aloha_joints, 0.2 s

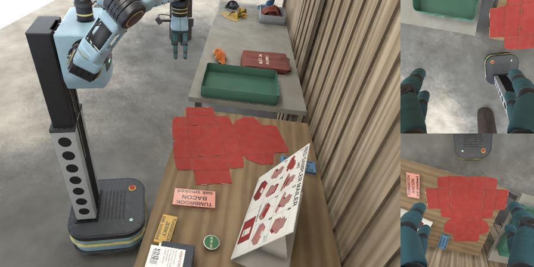R joints 148 22 -121 97 -38 84 147, 406 -67 1264, 0 0 -100, 0 100 0, 112, tips 19 -66 131, 19 66 131, -19 66 131, -19 -66 131. L joints 146 58 -125 100 114 -103 117, 436 327 1257, 1 10 -99, -13 -99 -10, 112, tips 19 66 131, 19 -66 131, -19 -66 131, -19 66 131. Torso joints 793. Base. Camera 295 -1238 1770, 15 77 -62, 99 -14 6
[2.550, 1.009, -2.182, 1.737, 1.988, -1.802, 2.042, 1.00, 0.019, 0.066, 0.131, 0.019, -0.066, 0.131, -0.019, -0.066, 0.131, -0.019, 0.066, 0.131, 2.578, 0.375, -2.114, 1.695, -0.672, 1.462, 2.570, 1.00, 0.019, -0.066, 0.131, 0.019, 0.066, 0.131, -0.019, 0.066, 0.131, -0.019, -0.066, 0.131, 0.793, 0.000, 0.000, 0.000]

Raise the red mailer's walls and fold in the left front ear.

[2.392, 0.946, -2.102, 1.768, 1.844, -1.757, 1.929, 1.00, 0.019, 0.066, 0.131, 0.019, -0.066, 0.131, -0.019, -0.066, 0.131, -0.019, 0.066, 0.131, 2.578, 0.376, -2.114, 1.695, -0.671, 1.463, 2.570, 1.00, 0.019, -0.066, 0.131, 0.019, 0.066, 0.131, -0.019, 0.066, 0.131, -0.019, -0.066, 0.131, 0.793, 0.000, 0.000, 0.000]
